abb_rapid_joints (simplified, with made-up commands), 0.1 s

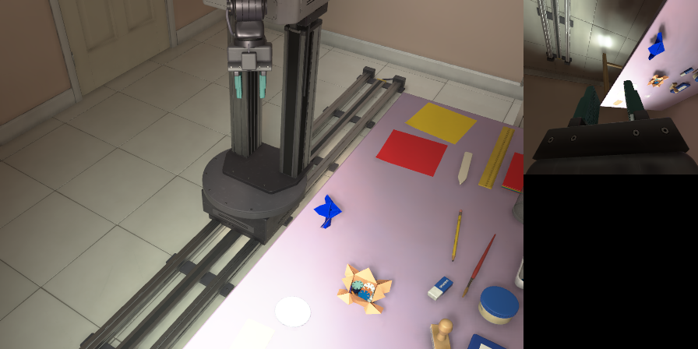R joints -35 68 68 1 -74 4, 526 342 1016, 22 17 -96, -52 86 4, 40. Torso joints 722. Base. Camera 1357 907 1615, -64 -41 -64, -55 84 1
MoveAbsJ [-35.4,68.0,68.0,0.9,-74.0,4.5], v10, fine, tool0;
g_MoveTo 40.3;
Set_torso [721.8];
Set_base [0.0,0.0,0.0];

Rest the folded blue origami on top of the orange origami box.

MoveAbsJ [-40.6,75.3,75.3,0.2,-71.6,4.7], v300, fine, tool0;
Set_torso [722.7];
Set_base [-0.2,0.1,0.0];
